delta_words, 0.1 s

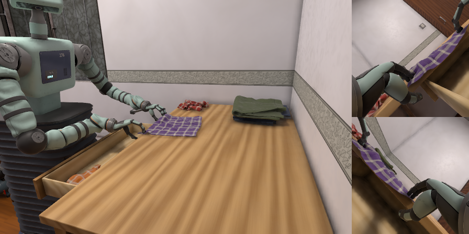R -182 387 943, 69 71 -10, 70 -70 -11, 40, tips 13 14 104, 18 66 106, 4 66 105. L -98 387 1162, 53 73 -44, -61 68 40, 39, tips 13 -14 104, 18 -65 105, 3 -66 105. Base. Camera 1160, -1 31 95, 100 4 0

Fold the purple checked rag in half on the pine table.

R right 8 down 3 near 3 tipaway 0 close 1t500500500i500499500m500499500 L right 6 down 2 near 2 tipaway 0 close 1t500500500i500500500m500501500 B500500500
